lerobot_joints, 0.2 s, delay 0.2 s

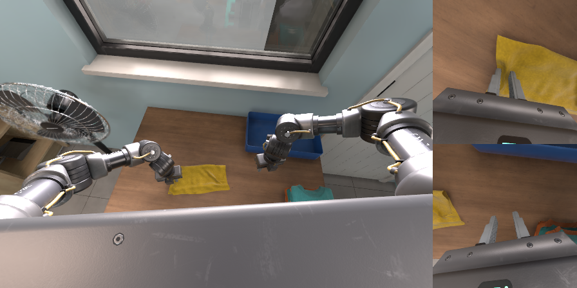R joints 61 34 -107 100 -60 -29 144, 388 -236 101, -1 1 -100, 13 -99 -1, 33. L joints 39 26 -83 81 -60 -40 137, 383 193 14, 1 0 -100, 12 -99 0, 18. Torso joints 937. Base. Camera 115 -4 855, 48 -3 -88, -6 -100 0
{"right_j1.pos": 61.0, "right_j2.pos": 34.0, "right_j3.pos": -107.2, "right_j4.pos": 100.2, "right_j5.pos": -59.6, "right_j6.pos": -28.7, "right_j7.pos": 144.1, "right_grip.pos": 30, "left_j1.pos": 38.8, "left_j2.pos": 26.4, "left_j3.pos": -83.4, "left_j4.pos": 80.7, "left_j5.pos": -59.6, "left_j6.pos": -40.3, "left_j7.pos": 136.8, "left_grip.pos": 16, "t1.pos": 937.1, "forward.pos": 0.0, "left.pos": 0.0, "turn_left.pos": 0.0}

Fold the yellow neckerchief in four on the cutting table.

{"right_j1.pos": 61.0, "right_j2.pos": 34.0, "right_j3.pos": -107.2, "right_j4.pos": 100.2, "right_j5.pos": -59.6, "right_j6.pos": -28.6, "right_j7.pos": 144.2, "right_grip.pos": 30, "left_j1.pos": 38.6, "left_j2.pos": 26.4, "left_j3.pos": -83.6, "left_j4.pos": 80.1, "left_j5.pos": -58.7, "left_j6.pos": -40.1, "left_j7.pos": 135.9, "left_grip.pos": 4, "t1.pos": 936.8, "forward.pos": 0.0, "left.pos": 0.0, "turn_left.pos": 0.0}
